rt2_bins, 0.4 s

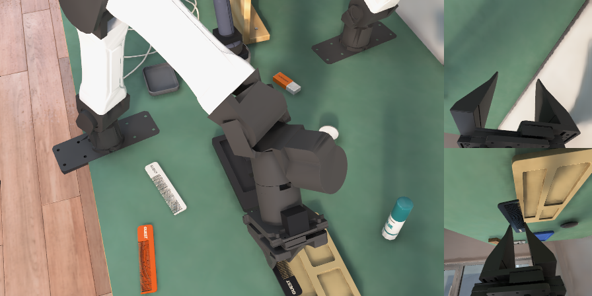R 452 -163 862, 55 -9 -83, 11 99 -4, 25. L 397 299 927, 1 1 -100, -4 100 1, 75. Camera 705 -390 1537, -55 29 -78, 48 88 -1

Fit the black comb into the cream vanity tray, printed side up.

0 135 143 113 126 131 124 185 128 128 128 128 128 128 0
